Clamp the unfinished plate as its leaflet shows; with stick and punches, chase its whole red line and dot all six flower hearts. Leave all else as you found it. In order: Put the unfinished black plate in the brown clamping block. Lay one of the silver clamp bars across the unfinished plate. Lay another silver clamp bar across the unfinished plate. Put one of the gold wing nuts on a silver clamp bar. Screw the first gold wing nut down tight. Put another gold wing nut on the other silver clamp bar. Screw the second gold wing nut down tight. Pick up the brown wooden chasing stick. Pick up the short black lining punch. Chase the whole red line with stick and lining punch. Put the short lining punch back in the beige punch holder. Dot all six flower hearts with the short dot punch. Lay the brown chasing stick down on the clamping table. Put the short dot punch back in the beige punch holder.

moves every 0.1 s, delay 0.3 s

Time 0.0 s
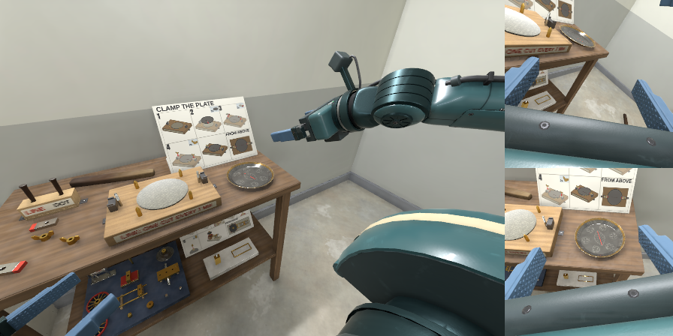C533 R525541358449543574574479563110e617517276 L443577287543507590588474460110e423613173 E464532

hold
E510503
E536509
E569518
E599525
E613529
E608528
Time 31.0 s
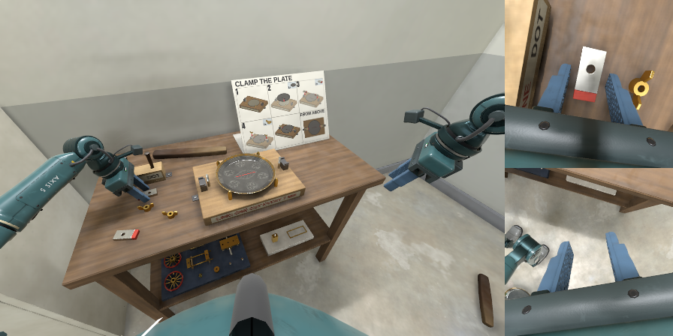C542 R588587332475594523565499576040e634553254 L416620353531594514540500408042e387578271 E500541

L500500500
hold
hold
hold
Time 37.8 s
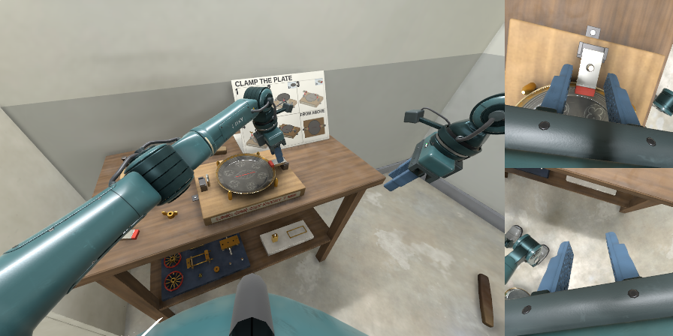C542 R588587332475594523565498576040e634553254 L524594376532594512535500406038e464555308 E500541

L500499500
hold
hold
hold
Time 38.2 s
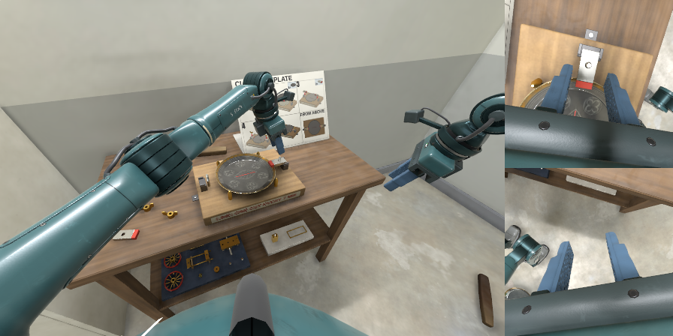C542 R588587332475594523565499576040e634553254 L524589376532594512535500406038e465552308 E500541

B499502502
B497508508
B495517516
B493525522
B491529526
B490529527
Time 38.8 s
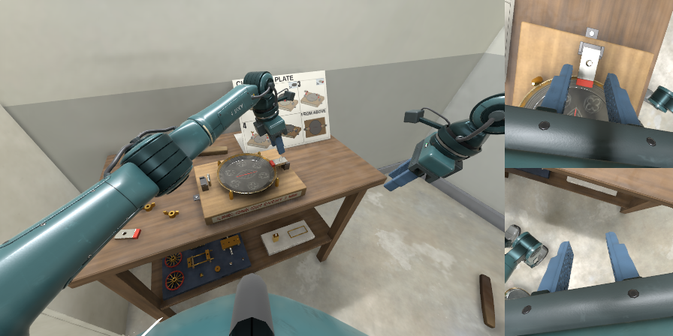C542 R588587332475594523565499576040e632553254 L524589376532594512535500406038e462552307 E500541

B491526524
B494520518
B497511511
hold
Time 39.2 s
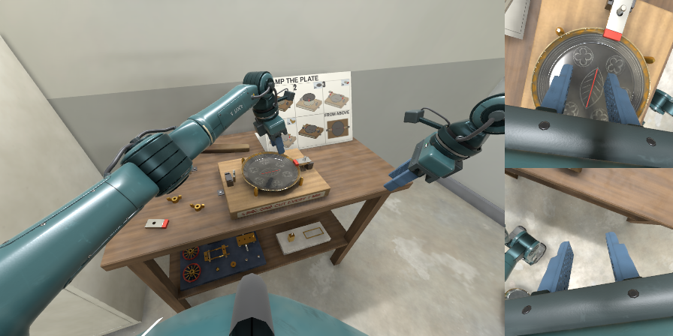C542 R588587332475594523565499576040e633553255 L524589376532594512535500406038e463552307 E500541

hold
hold
hold
hold
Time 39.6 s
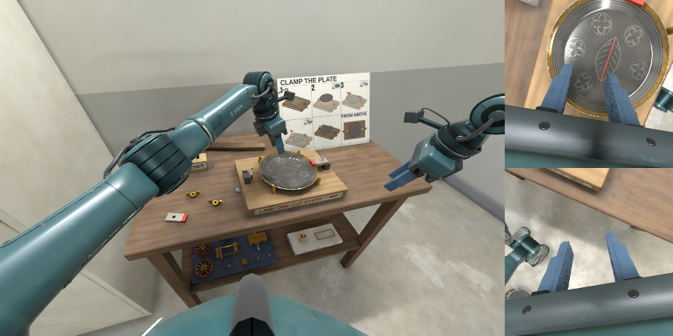C542 R588587332475594523565498576040e634553254 L524589376532594512535500406038e465552308 E500541

hold
L487502492500502500504
L471505483500504500500
L457509476500506500500
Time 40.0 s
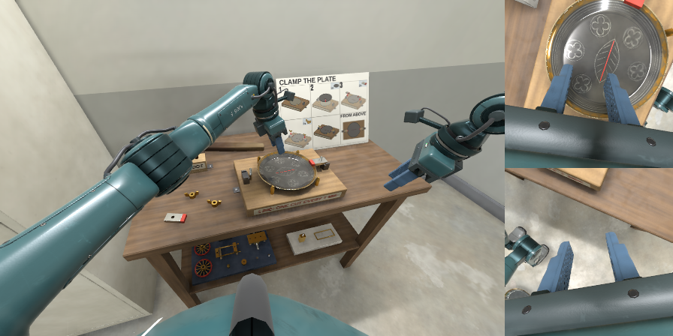C542 R588587332475594523565499576040e634553254 L524589376532594512535500406038e465552308 E500541

L452509472499508500500
L449509469499509500500
L448509469499508499500
L448510469499508500500e448523480
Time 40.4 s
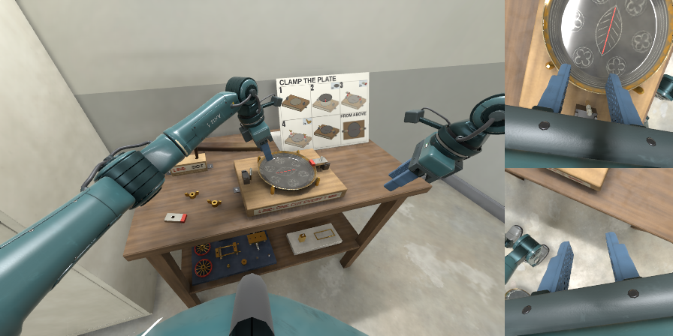C542 R588587332475594523565499576040e634553254 L509592367532594510528501404042e443564308 E500541

L448510469499508500500e451520477
L449509469499509500500e453515475
L448509470500509500500
L448509470500508500500
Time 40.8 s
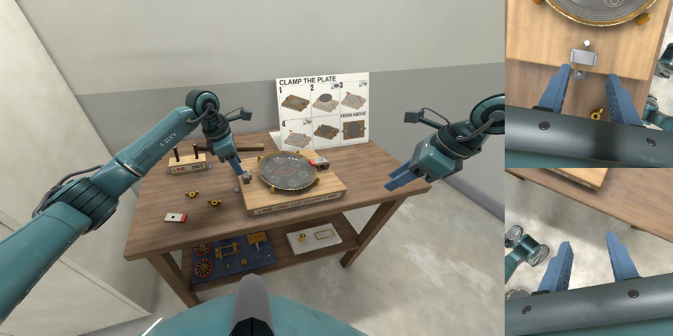C542 R588587332475594523565499576040e634553254 L488596354534594506517500401042e421574300 E500541

L448509469499508500500
L448509469499508500500
L449509470499508500500
L454508473499508501500
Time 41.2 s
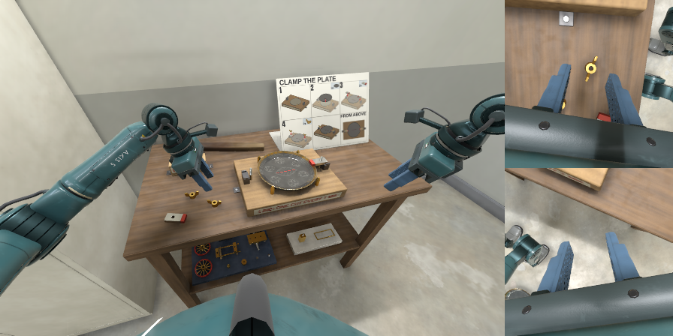C542 R588587332475594523565499576040e634553254 L467599342534594503505501400042e402577288 E500541

L463507478499506501500
L478504487500504500500
hold
hold
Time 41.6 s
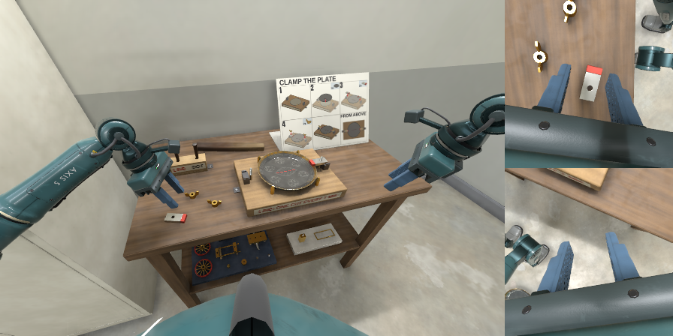C542 R588587332475594523565499576040e634553254 L448603331534594498495500400042e387575274 E500541

hold
L500510500
L501520500500499500500
L502530499
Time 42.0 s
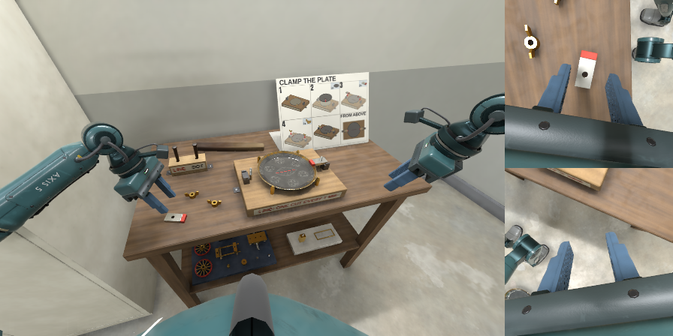C542 R588587332475594523565499576040e634553254 L446603330534594498494500400042e386574272 E500541

L501533500
L501530499
L500522500
L500512500
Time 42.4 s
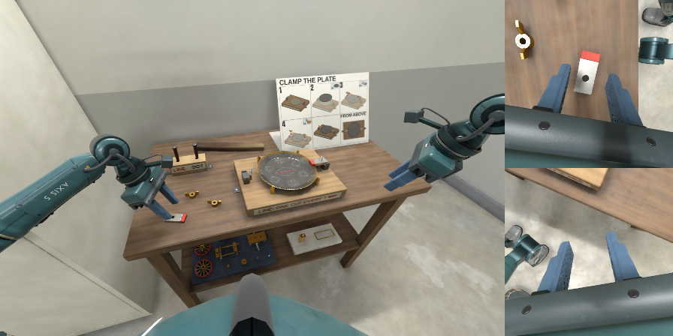C542 R588587332475594523565499576040e634553254 L447614330534594498494500400042e386578270 E500541

hold
hold
L500499500500500500460
L500499500500500500460
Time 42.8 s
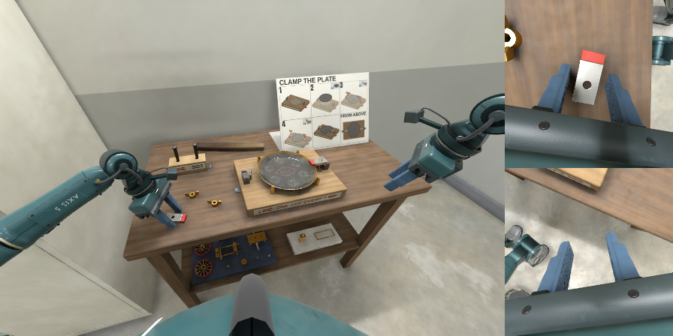C542 R588587332475594523565499576040e634553254 L447620330534594498495500400042e387580268 E500541

L500500500500500500463
hold
hold
hold
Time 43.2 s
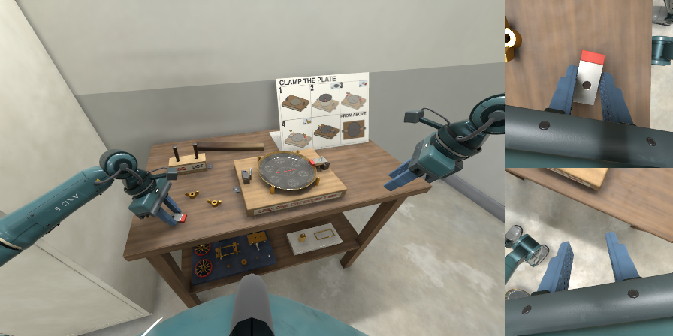C542 R588587332475594523565499576040e634553254 L447620330534594498494500400026e387579268 E500541

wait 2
L501488501
L505475504500499500500e504498509
L518469513500496500500
L532471522500493500500
L541476528499492500500
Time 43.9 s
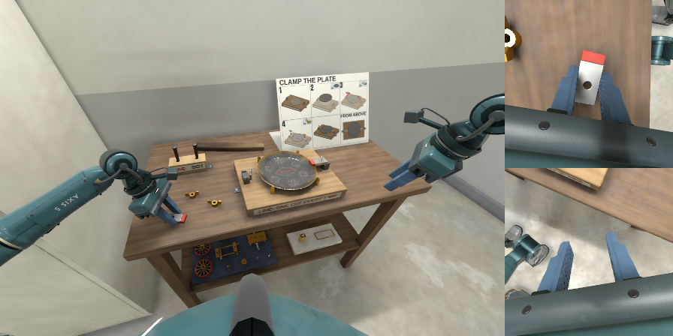C542 R588587332475594523565499576040e634553254 L447617330534594498495500400025e387579270 E500541

L544480530500492500500
L545483531500491500500
L545483531501490500500
L545482531501491500500
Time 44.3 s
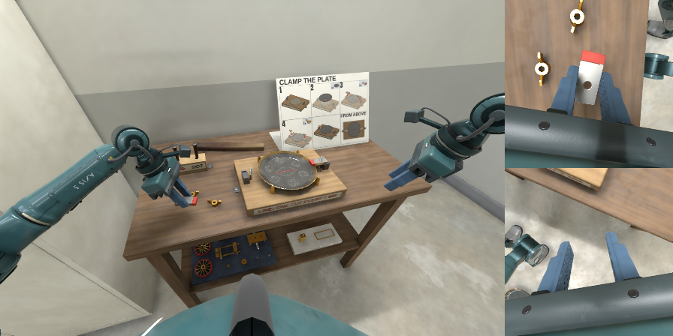C542 R588587332475594523565498576040e634553254 L460606339534594501504499400025e399579284 E500541

L544482530501491500500
L538485526501492500500
L530489521501494500500
L516493512
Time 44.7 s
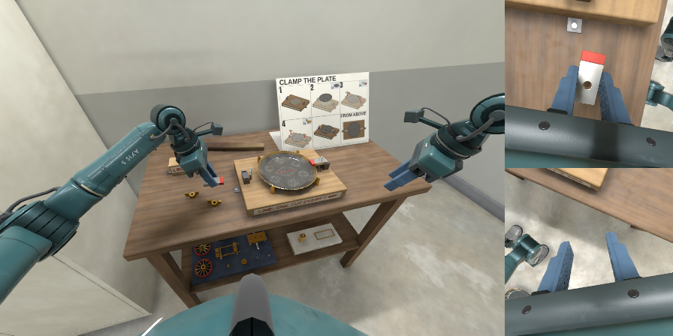C542 R588587332475594523565498576040e634553254 L479598352533594505517500401025e416575298 E500541

L506497504
hold
hold
L511500502
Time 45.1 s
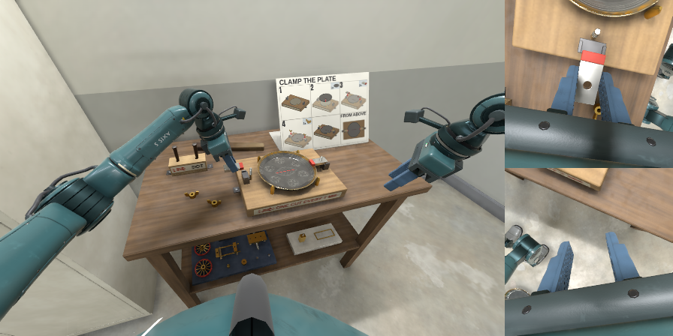C542 R588587332475594523565498576040e634553254 L489594359533594508524500403025e424571302 E500541

L522500505
L530500507
L530500507
L523504505
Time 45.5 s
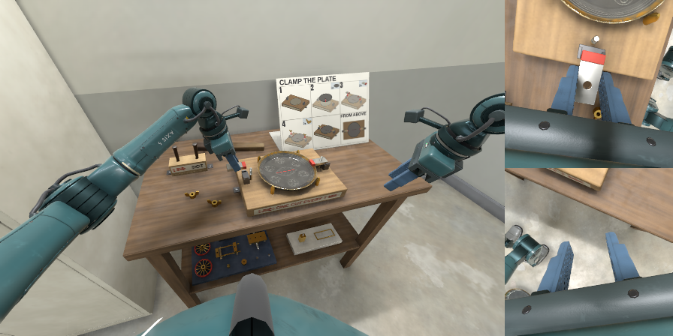C542 R588587332475594523565498576040e634553254 L494594360533594508524500403025e428571304 E500541

L513508503
L505510501e506507498
L501511500
hold
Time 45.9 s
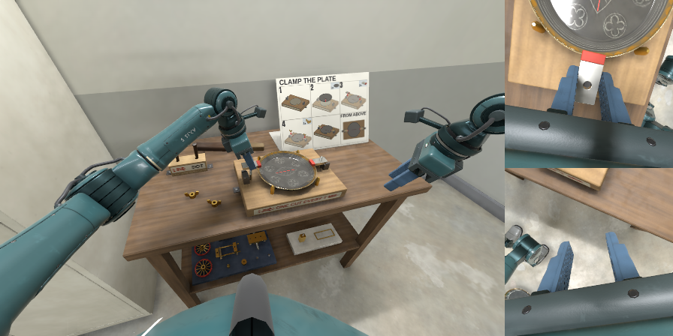C542 R588587332475594523565499576040e634553254 L503596362533594508524500403025e436569306 E500541

hold
hold
L500500500
hold
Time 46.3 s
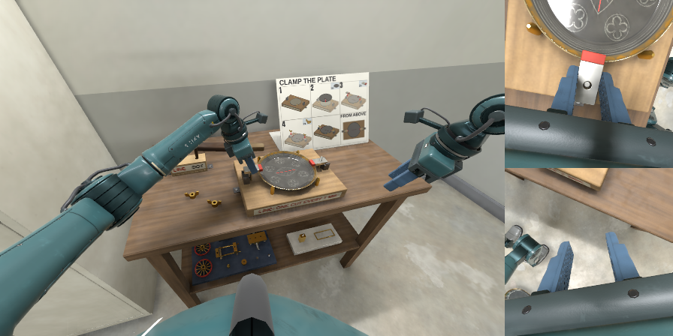C542 R588587332475594523565499576040e634553254 L504599362533594509524500403025e437571305 E500541

L500501500
L500503500
L500505500
L500506500
L500506500
L500506500
L500506499
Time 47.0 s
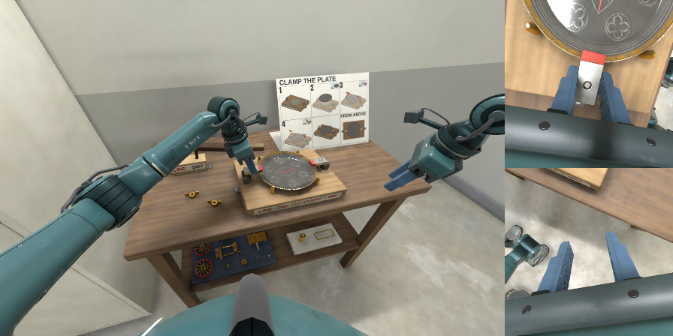C542 R588587332475594523565499576040e634553254 L504601362533594508524500403025e436572305 E500541

L499506499
L499506500
L500506500
L500500500
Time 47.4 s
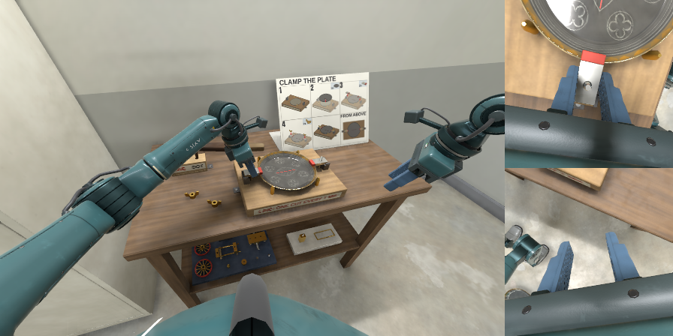C542 R588587332475594523565499576040e634553254 L504603362533594508524500403025e436573304 E500541

hold
hold
hold
hold
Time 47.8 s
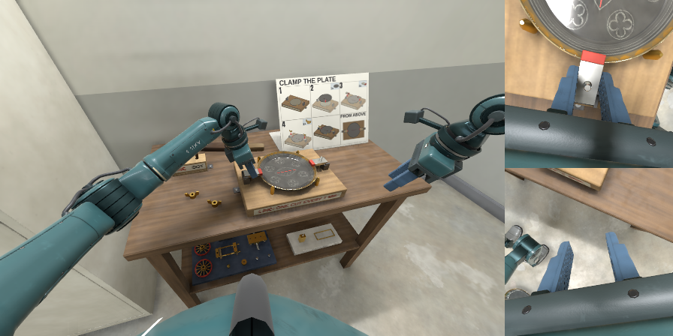C542 R588587332475594523565499576040e634553254 L504604362533594508524500403025e436573304 E500541

hold
L500500500500500500513
hold
hold
hold
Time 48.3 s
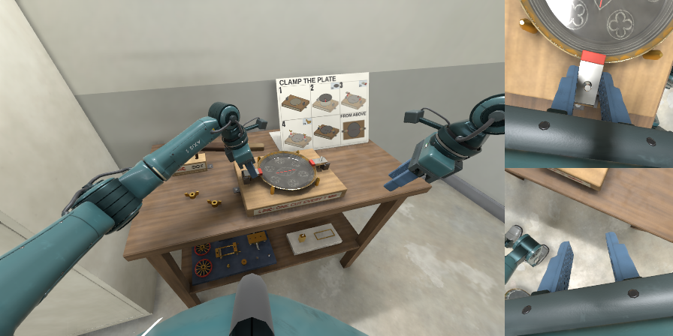C542 R588587332475594523565499576040e634553254 L504604362533594509524501403026e436573304 E500541

hold
hold
L500488500
L497477500
L481478497500500500497
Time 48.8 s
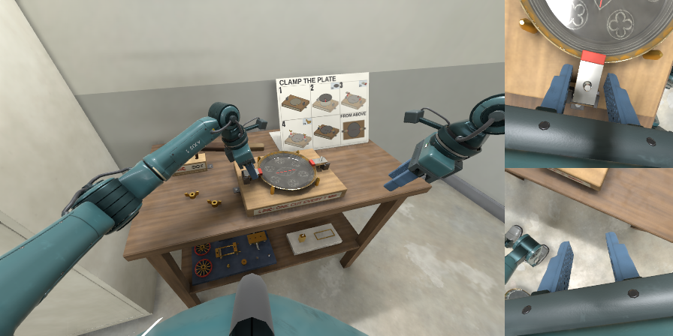C542 R588587332475594523565499576040e634553254 L504604362533594509524500403038e436573304 E500541

L463488493
L451500490
L449507489499501500500
L447511489
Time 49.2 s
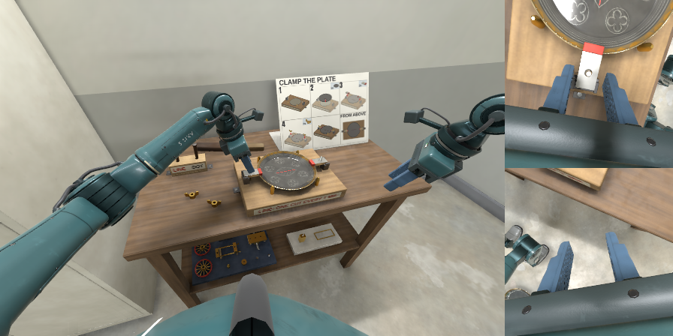C542 R588587332475594523565499576040e634553254 L496596361533594509524501403035e430571304 E500541

L447511489e462510478
L447512489500501500500e464509476
L449512490e467505476
L455510491e472502479
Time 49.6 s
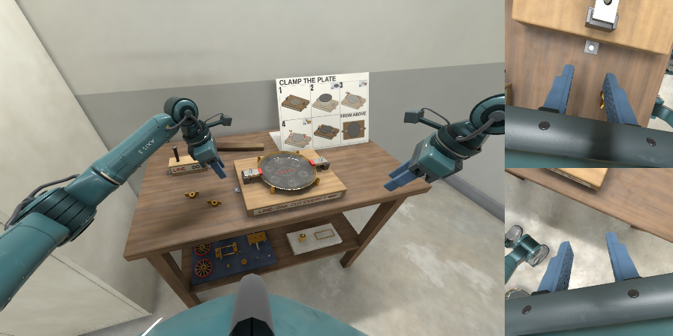C542 R588587332475594523565499576040e634553254 L474600356533594508523500403035e412575296 E500541

L465507493
L480504496
hold
hold
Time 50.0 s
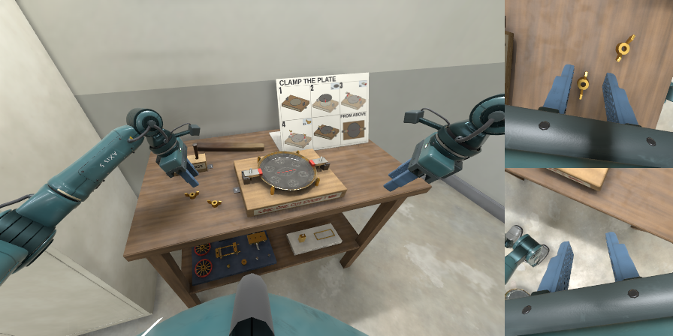C542 R588587332475594523565499576040e634553254 L456604353533594508522500403035e400577287 E500541

hold
L500509500
L501519499
L501528499
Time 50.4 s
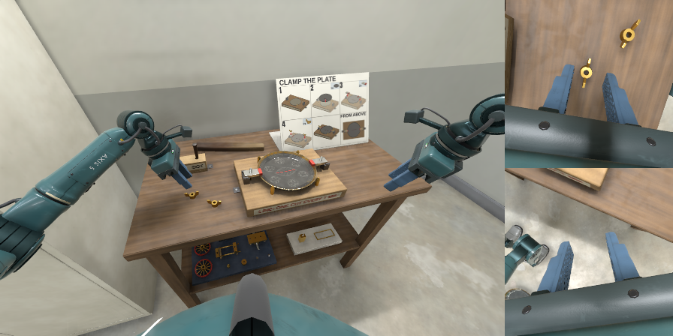C542 R588587332475594523565499576040e634553254 L454604352533594508522500403035e399577286 E500541

L501530499
L500527499
L500521499
L500511500
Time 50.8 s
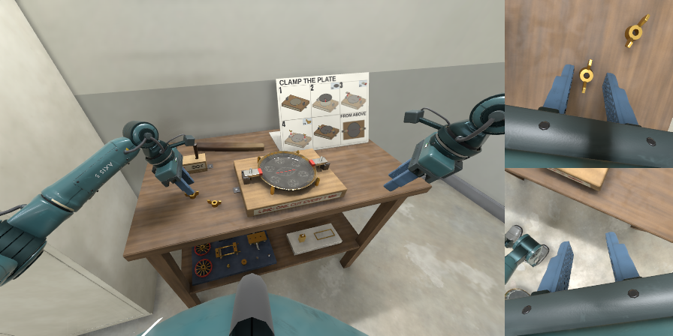C542 R588587332475594523565499576040e634553254 L455614352533594508522500403035e400580284 E500541

hold
hold
L500500500500500500465
hold
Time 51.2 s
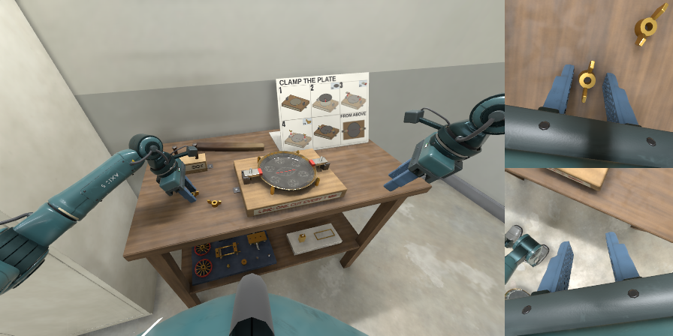C542 R588587332475594523565499576040e634553254 L455620352533594508522500403035e400582283 E500541

hold
hold
hold
hold
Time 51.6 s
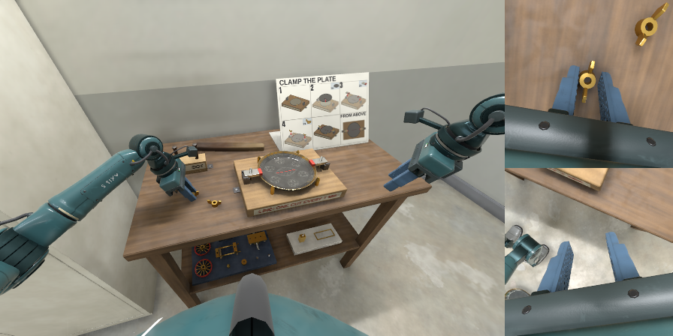C542 R588587332475594523565499576040e634553254 L455620352533594508522500403019e400582283 E500541

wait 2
L502486501
L507472502
L524466505500496500500
L542470507500492500500
L553473509500490500500
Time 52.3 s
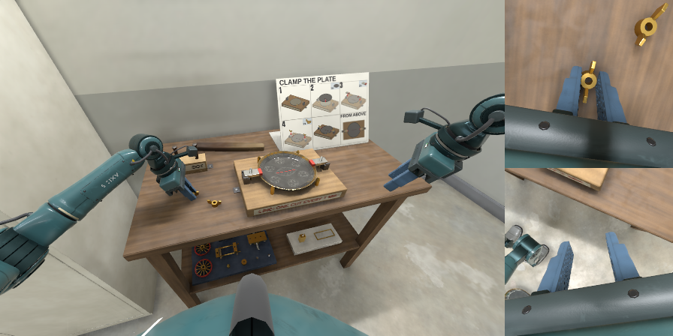C542 R588587332475594523565499576040e634553254 L455616352533594508522500403019e400580284 E500541

L555476510500489500500
L555478510500489500500e542495525
L555479510500489500500
L548482509500491500500
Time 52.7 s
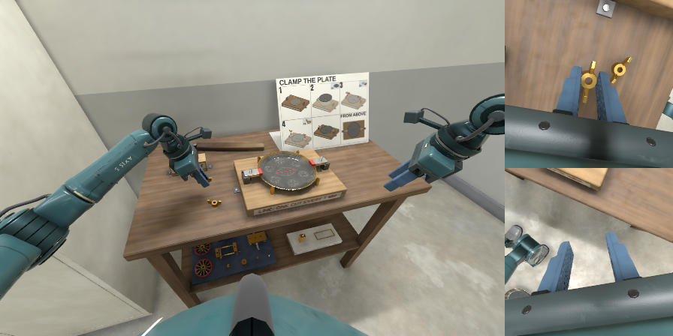C542 R588587332475594523565499576040e634553254 L472604355532594511533500406019e412577294 E500541

L537486507501493500500
L521491504
hold
L500500500500499499500
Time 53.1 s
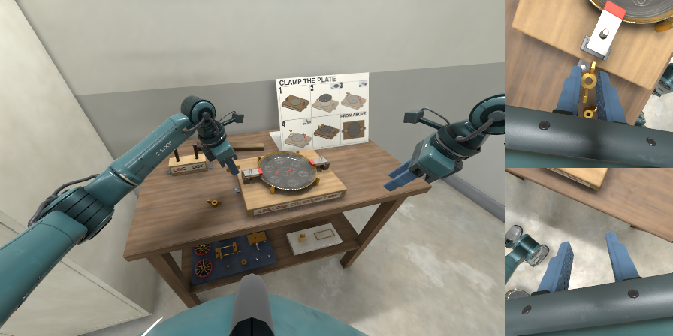C542 R588587332475594523565498576040e634554254 L493596359530594515546500411019e428574302 E500541

hold
L500500500500500500500
L501500501
L508500504
